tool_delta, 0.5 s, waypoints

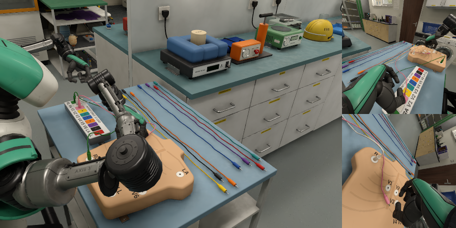R -99 567 700, -4 91 -42, 93 18 31, 6, tips 17 32 107, 18 63 108, 6 43 74, -10 40 66, -22 39 60. L -365 549 1072, 0 74 -68, -100 1 0, 5, tips 18 -32 106, 18 -61 107, 7 -43 74, -10 -40 66, -21 -39 60. Base. Camera 1523, 3 53 84, 100 -5 0

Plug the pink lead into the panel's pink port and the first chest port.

R501497519498473537500t500500500i500499500m500500500r500500500l500500500 L500500501500500500501t500500500i500500500m500500500r500500500l500500500 B500500500
